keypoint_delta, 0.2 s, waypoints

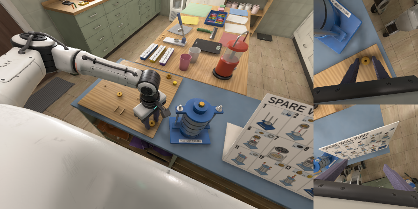R 481 159 41, 0 100 0, 62 0 -78, 128. L -24 515 262, 0 100 0, -70 0 -72, 46. Base. Head 23 54. Camera 1360, 0 81 58, 100 0 0

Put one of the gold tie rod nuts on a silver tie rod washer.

R500500500 L500503500500499500500499500 B500500500 E500500
